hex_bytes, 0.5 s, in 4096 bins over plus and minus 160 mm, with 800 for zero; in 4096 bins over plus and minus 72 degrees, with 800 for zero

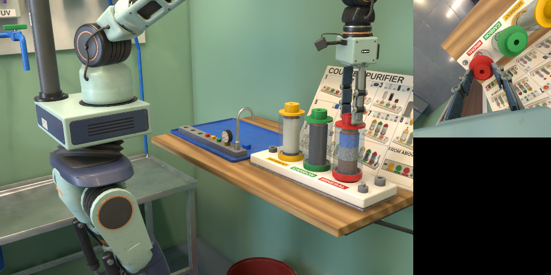R 344 271 1056, -1 100 -1, -13 0 99, 51. Base. Camera 479, -1 29 96, 100 3 0

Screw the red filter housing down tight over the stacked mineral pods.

8027FC7F88028007FCFF6800800800
